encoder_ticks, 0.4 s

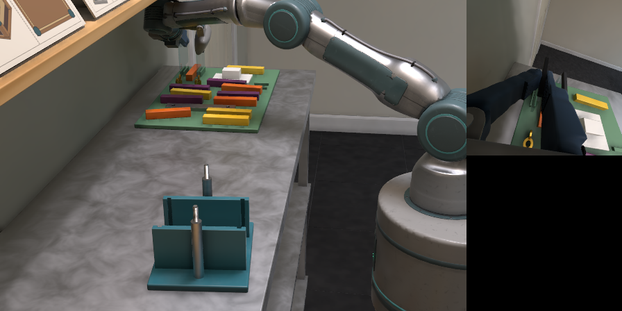R joints 6 59 40 -64 66 -92, 837 -283 114, 25 -85 -47, -96 -29 1, 7. Torso joints 16. Base. Camera -118 1296 574, 41 -81 -41, -90 -44 -2
2111,2720,2509,1321,2801,1002,7,16,0,0,2048

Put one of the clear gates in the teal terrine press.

2108,2694,2556,1309,2782,1051,0,16,0,0,2048
